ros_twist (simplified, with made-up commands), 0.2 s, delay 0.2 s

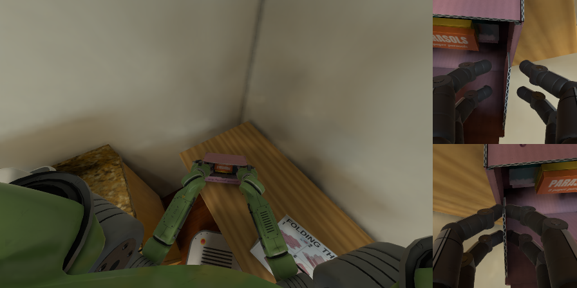R 489 -85 129, 70 3 -71, 0 100 3, 0, tips 19 -7 146, 18 6 145, -18 7 146, -18 -6 146. L 476 141 132, 70 3 -71, -7 100 -3, 32, tips 19 24 147, 18 -24 147, -18 -24 147, -18 24 146. Base. Camera 104 12 852, 59 10 -80, 16 -99 0

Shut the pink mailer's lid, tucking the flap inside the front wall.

right_twist: {linear: {x: 0.000, y: 0.000, z: 0.000}, angular: {x: 0.00, y: 0.00, z: 0.00}}
right_gripper: {position: 0.000}
right_thumb: {thumb_x: 0.000, thumb_y: 0.000, thumb_z: 0.000}
right_index: {index_x: 0.000, index_y: 0.000, index_z: 0.000}
right_middle: {middle_x: 0.000, middle_y: 0.000, middle_z: 0.000}
right_ring: {ring_x: 0.000, ring_y: 0.000, ring_z: 0.000}
left_twist: {linear: {x: -0.123, y: -0.023, z: 0.099}, angular: {x: -0.46, y: 0.02, z: 0.46}}
left_gripper: {position: 0.032}
left_thumb: {thumb_x: 0.000, thumb_y: 0.000, thumb_z: 0.000}
left_index: {index_x: 0.000, index_y: 0.000, index_z: 0.000}
left_middle: {middle_x: 0.000, middle_y: 0.000, middle_z: 0.000}
left_ring: {ring_x: 0.000, ring_y: 0.000, ring_z: 0.000}
cmd_vel: {linear: {x: 0.000, y: 0.000}, angular: {z: 0.00}}
